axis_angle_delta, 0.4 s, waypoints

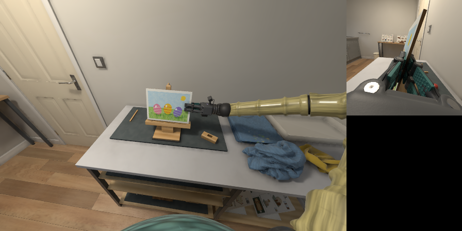R 716 -206 1022, 29 96 2, 94 -28 -22, 5. Base. Camera 136 -17 1409, 79 -14 -60, -17 -98 0

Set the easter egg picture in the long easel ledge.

position: 0.2 -0.1 0.1; rotation: 0.48 -0.83 -0.28 0.7; gripper: 0.0
base: 0.0 0.0 0.0
